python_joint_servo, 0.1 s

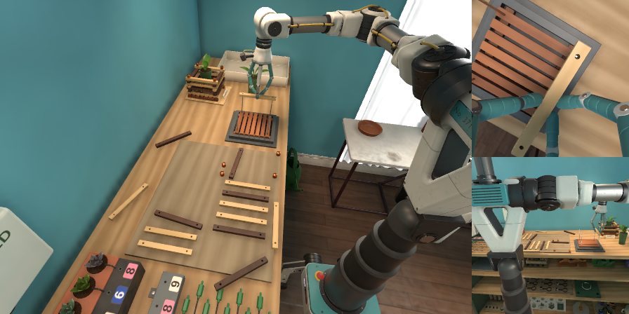R joints 62 87 -62 104 91 -88 111, 448 -561 134, 1 6 -100, -7 -100 -6, 15, tips 0 -16 200, 10 9 198, -10 9 199. Torso joints 416. Base. Camera 461 407 721, 5 -70 -71, -99 -10 3
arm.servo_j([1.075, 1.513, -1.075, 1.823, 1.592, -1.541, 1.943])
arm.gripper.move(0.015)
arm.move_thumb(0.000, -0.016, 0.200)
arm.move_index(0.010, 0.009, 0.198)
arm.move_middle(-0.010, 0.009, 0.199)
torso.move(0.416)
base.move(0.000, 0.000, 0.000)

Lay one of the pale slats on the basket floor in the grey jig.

arm.servo_j([1.071, 1.513, -1.077, 1.824, 1.590, -1.535, 1.943])
arm.gripper.move(0.000)
arm.move_thumb(0.000, -0.009, 0.198)
arm.move_index(0.007, 0.004, 0.197)
arm.move_middle(-0.006, 0.003, 0.197)
